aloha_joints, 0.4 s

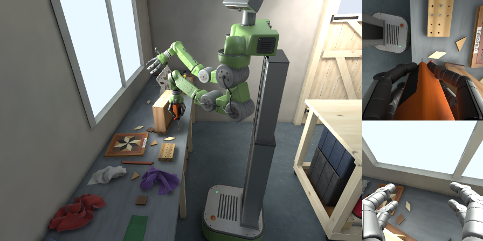R joints 24 11 63 54 72 -100 83, 703 -298 1261, 77 36 -52, 43 -90 1, 100, tips 18 -58 147, 18 58 147, -18 58 146, -18 -58 147. L joints -34 -21 94 33 51 -136 -86, 426 -36 1040, 0 0 -100, 99 15 0, 16, tips 20 15 144, 18 -17 145, -18 -19 145, -18 18 145. Torso joints 825. Base. Camera 52 1147 1729, 24 -82 -51, -96 -26 -5
[-0.599, -0.361, 1.643, 0.578, 0.884, -2.365, -1.507, 0.12, 0.020, 0.015, 0.144, 0.018, -0.017, 0.145, -0.018, -0.019, 0.145, -0.018, 0.018, 0.145, 0.423, 0.199, 1.094, 0.942, 1.250, -1.751, 1.456, 0.79, 0.018, -0.058, 0.147, 0.018, 0.058, 0.147, -0.018, 0.058, 0.146, -0.018, -0.058, 0.147, 0.825, 0.000, 0.000, 0.000]

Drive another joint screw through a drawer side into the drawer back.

[-0.603, -0.360, 1.645, 0.576, 0.884, -2.368, -1.501, 0.01, 0.019, -0.016, 0.125, 0.018, 0.028, 0.112, -0.018, 0.028, 0.111, -0.018, -0.028, 0.111, 0.427, 0.197, 1.095, 0.942, 1.255, -1.753, 1.455, 0.80, 0.018, -0.058, 0.147, 0.018, 0.058, 0.147, -0.018, 0.058, 0.147, -0.018, -0.057, 0.147, 0.825, 0.022, 0.090, 0.002]
